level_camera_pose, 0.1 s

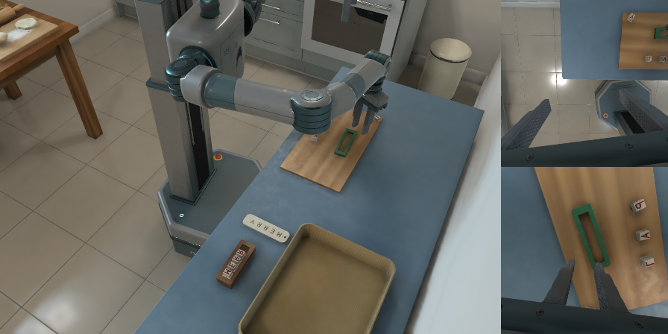R 371 1022 1116, -1 100 0, -57 0 82, 37. L 353 778 1487, 0 100 0, -37 0 -93, 128. Base. Camera 1890, -1 74 67, 100 1 0
R593755529499600500443500582037 L588695622500600500463500407128 B500500500

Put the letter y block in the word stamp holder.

R605756543500600500448500585037
